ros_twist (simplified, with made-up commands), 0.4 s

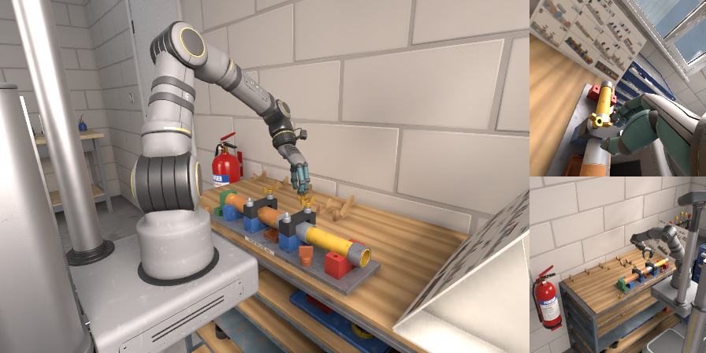R 401 -2 171, 1 -4 -100, -41 -91 4, 33, tips 12 16 105, 18 62 105, 3 62 105. Base. Camera -129 -468 411, 63 72 -28, 74 -67 -4

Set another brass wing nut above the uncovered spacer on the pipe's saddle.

twist: {linear: {x: -0.097, y: 0.208, z: 0.000}, angular: {x: 0.02, y: 0.01, z: 0.30}}
gripper: {position: 0.034}
thumb: {thumb_x: 0.000, thumb_y: 0.000, thumb_z: 0.000}
index: {index_x: 0.000, index_y: 0.000, index_z: 0.000}
middle: {middle_x: 0.000, middle_y: 0.000, middle_z: 0.000}
cmd_vel: {linear: {x: 0.000, y: 0.000}, angular: {z: 0.000}}
